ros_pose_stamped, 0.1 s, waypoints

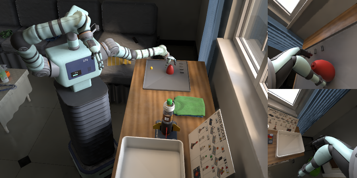R 404 -10 644, 0 0 -100, 100 0 0, 81, tips 13 -10 103, 18 89 104, 3 90 105. L -5 841 83, 0 0 -100, -15 -99 0, 81, tips 13 9 104, 18 -88 105, 4 -89 105. Base. Camera 1295 -353 1242, -66 40 -63, 54 84 -2
right_pose: {position: {x: 0.4039, y: -0.0104, z: 0.6442}, orientation: {x: 0.707, y: 0.707, z: 0.000, w: 0.000}}
right_gripper: {position: 0.0806}
right_thumb: {thumb_x: 0.0126, thumb_y: -0.0104, thumb_z: 0.1033}
right_index: {index_x: 0.0178, index_y: 0.0890, index_z: 0.1043}
right_middle: {middle_x: 0.0034, middle_y: 0.0896, middle_z: 0.1053}
left_pose: {position: {x: -0.0048, y: 0.8415, z: 0.0834}, orientation: {x: 0.997, y: -0.077, z: -0.002, w: 0.001}}
left_gripper: {position: 0.0806}
left_thumb: {thumb_x: 0.0127, thumb_y: 0.0092, thumb_z: 0.1036}
left_index: {index_x: 0.0178, index_y: -0.0877, index_z: 0.1047}
left_middle: {middle_x: 0.0035, middle_y: -0.0889, middle_z: 0.1050}
base: {forward: 0.0000, left: 0.0000, turn_left: 0.000}

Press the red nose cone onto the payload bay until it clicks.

right_pose: {position: {x: 0.4037, y: -0.0104, z: 0.6443}, orientation: {x: 0.707, y: 0.707, z: -0.001, w: -0.001}}
left_pose: {position: {x: -0.0050, y: 0.8418, z: 0.0490}, orientation: {x: 0.997, y: -0.076, z: -0.003, w: 0.000}}
left_thumb: {thumb_x: 0.0128, thumb_y: 0.0096, thumb_z: 0.1040}
left_index: {index_x: 0.0178, index_y: -0.0887, index_z: 0.1047}
left_middle: {middle_x: 0.0036, middle_y: -0.0888, middle_z: 0.1057}
base: {forward: 0.0006, left: -0.0005, turn_left: 0.000}
